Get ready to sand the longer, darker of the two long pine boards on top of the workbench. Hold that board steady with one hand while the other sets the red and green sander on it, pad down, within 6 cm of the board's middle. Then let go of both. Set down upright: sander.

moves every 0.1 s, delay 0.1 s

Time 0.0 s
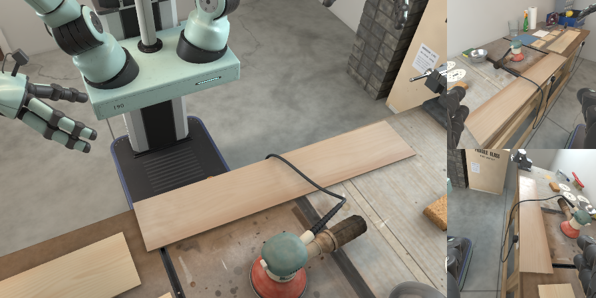C549 R423644399579559513533476409152t500408677i515590678m485590678e361575474 L585632482462550422409495541152t500592677i515409678m485409678e531573567

hold
R503503499500502500500t500504500i500497500m500497500 L497502491t500496500i500504500m500504500
R508507497501504500500t500507500i500493500m500493500 L492504478500500499500t500493500i500508500m500508500
R513512494501507500500t500510500i500490500m500490500 L487507465500501499500t500490500i500510500m500510500
R516516493501508500500t500510500i500489500m500489500 L483508457500501498500t500489500i500510500m500510500
R517517493502509500500t500509500i500490500m500490500 L482509453500501498500t500490500i500510500m500510500
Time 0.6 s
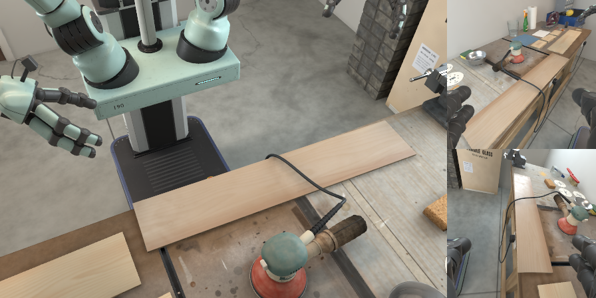C549 R428649397580559507525478406139t500419677i515580679m485580679e361575474 L580635469462550422409497542139t500582677i515420678m485420678e532574565

R517516493502510500500t500507500i500490500m500490500 L481510452500501498500t500492500i500510500m500510500
R517517492501510501500t500506499i500490499m500490499 L482510452t500494500i500504500m500504500
R517517493501509501500t500506499i500490499m500490499 L482510453499500498500t500495500i500504500m500504500
R517517493501509500500t500507500i500489500m500489500 L482510453499501498500t500502500i500503500m500503500
R516517493501510500500t500507500i500490500m500490500 L482510452500501498500t500492502i500512501m500512501
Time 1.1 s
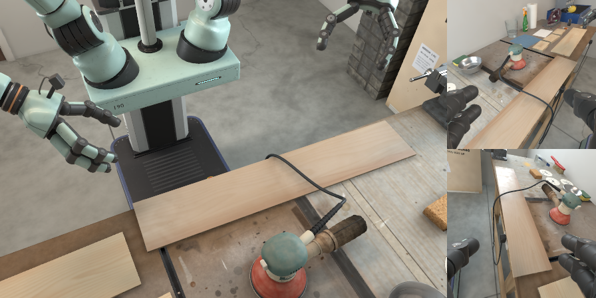C549 R437658393580559496509481402113t500429676i515564678m485564678e363575472 L570640444461551423411499545120t500572677i515429678m485429678e537576556

R516518493501510500500t500508500i500494500m500494500 L482511452500500498500t500502500i500501500m500501500
R516517494501510500500t500508500i500495500m500495500 L482511453500500498500t500499500i500499500m500499500
R516517493501509500500i500499500m500499500 L482511453499500498500t500502498i500495499m500495499
R517517493501509500500t500504501i500493500m500493500 L482511452499501498500
R517519493502509501500t500498500i500499500m500499500 L482512452500501498500
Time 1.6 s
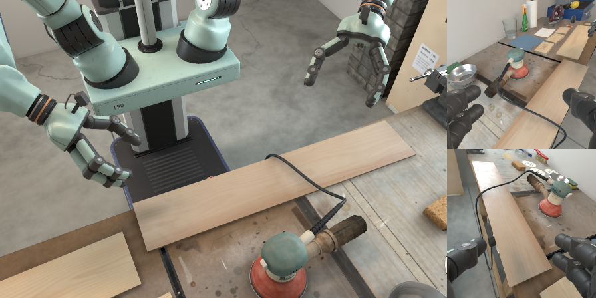C549 R446667389579560483491484402095t500439677i515557678m485557678e366576469 L560646418461552424411502546118t500571677i515431678m485431678e543580542

R516518493502510501500t500501500 L482513453500500498500
R515518494501510500500t500503499i500499500m500499500 L482513453499500498500
R515519494501509500500i500501500m500501500 L482513453499500498500
R515519494501509500500i500501500m500501500 L483514453499501498500
R515519493501510500500t500501500 L483515453500501498500
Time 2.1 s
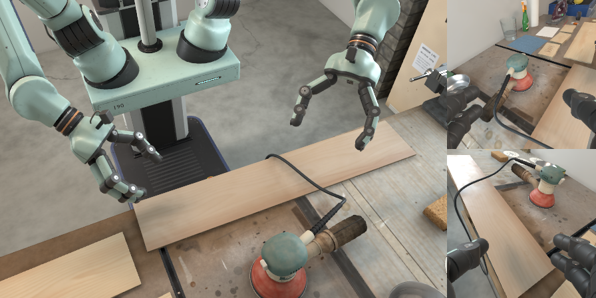C549 R454677385575561473476487404091t500441676i515555678m485555678e369577464 L552652396462553425412504548119t500571676i515430678m485430678e546585528

R514520494501510500500 L483516455500500498500
R513520495502509500500 L482517456499500498500
R511519495502508500500 L483519459499500498500
R510518496501508500500 L485519463499500498500
R507516497501507500500 L489518470499500498500
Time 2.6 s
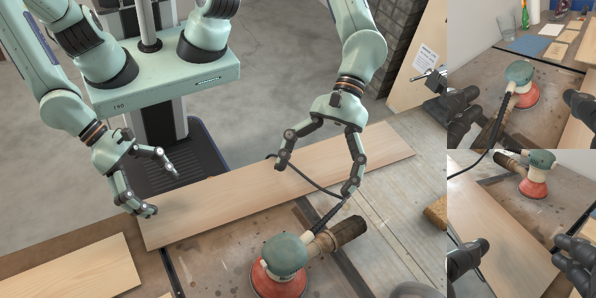C549 R461688381569562462460489409092t500442676i515556678m485556678e375581456 L542663371462555425413507549119t500571676i515430678m485430678e544597504

R505512498501506500500 L491515478
R502507498 L496511487500500499500
R501503500 L498505495
hold
hold
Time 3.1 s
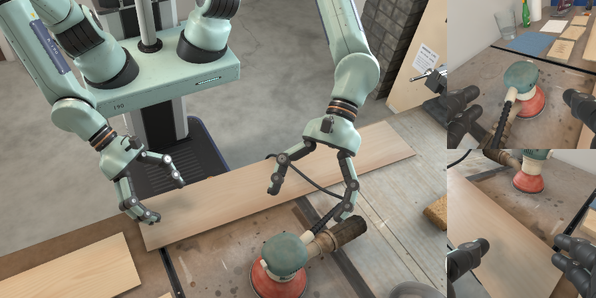C549 R462692381567562459455490411092t500442676i515556678m485556678e378582454 L539667364462555426414509550119t500571676i515430678m485430678e543601498

hold
R504511497 L492512483t500493500i500504500m500504500
R507521496 L484525467t500492500i500505500m500505500
R507525495 L480533458i500505500m500505500
R503519497 L482529462t500498500i500505500m500505500
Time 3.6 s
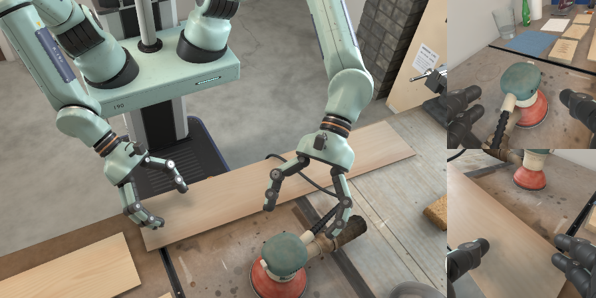C549 R464699379567562459455490411092t500442676i515556678m485556678e383585448 L534676353462556426414508550108t500564676i515434678m485434678e541610487

R501512501 L485521472i500506500m500506500
R500508501 L490515480
L495508489t500498500
Lt500501500
Lt500496500i500505500m500505500
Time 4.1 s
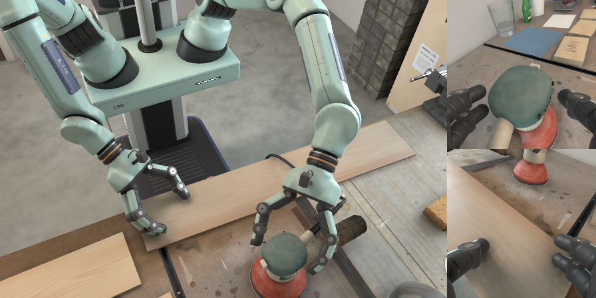C549 R465702379567562459455490411092t500442676i515556678m485556678e385587446 L529683344462555426414509550101t500564676i515440678m485440678e537619479

R500504500 Lt500499500i500501500m500501500
Lt500496500i500501500m500501500
Lt500495500i500503500m500503500
Rt500499501 Li500505500m500505500
Lt500496500i500505500m500505500
Lt500497500i500505500m500505500
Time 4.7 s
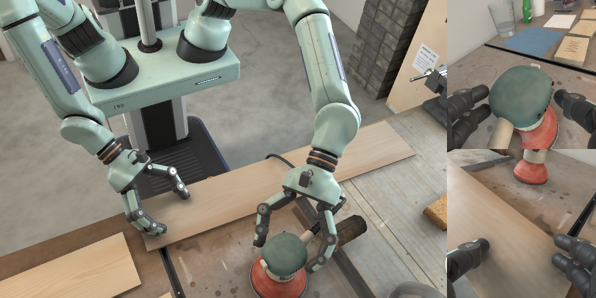C549 R465702379567562459455490411091t500442677i515556678m485557678e385587446 L529683344463555425414509550089t500558676i515446678m485446678e537619479

Lt500497500i500505500m500505500
Rm500500501 Lt500497500i500505500m500505500
Lt500495500i500505500m500505500
Lt500495500i500500501m500505500
Rt500499500 Lt500495500i500499500m500505500
Lt500495500m500505500
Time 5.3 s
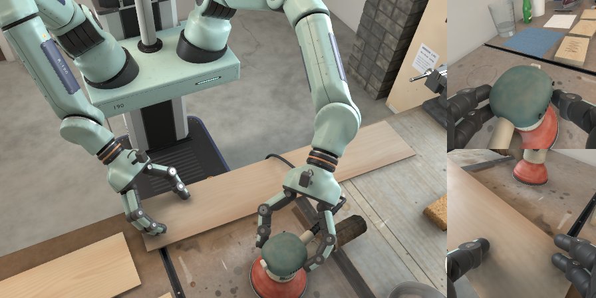C549 R465702379567562459455490411091t500442677i515556678m485556678e384587446 L529683344463555425414509550078t500552676i515449678m485453678e537619479

Lt500501500m500505500
Lt500494500i500506500
Rm500501500 Lt500483498i500514499m500512499
Lt500471494i500521497m500520496
Lt500471494i500521497m500521496
L500499499t500470493i500524496m500523495
Rt500498499 L501495500
L501489503
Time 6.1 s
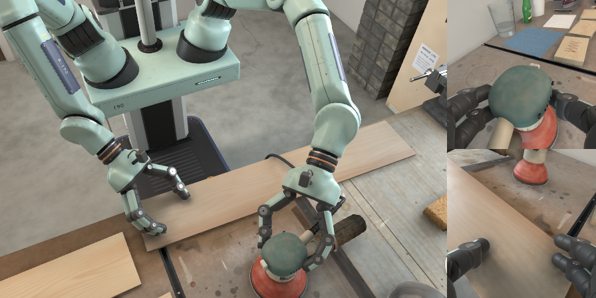C549 R465702379567562459455490411091t500442677i515556678m485556678e384587446 L529683344462555426414508550072t500548676i515451678m485457678e537619479

Rm500501500 L501480511
Rt500499500 L500470522
Rm500502500 L501466536499499500500
L502473546
L502481552500498500500
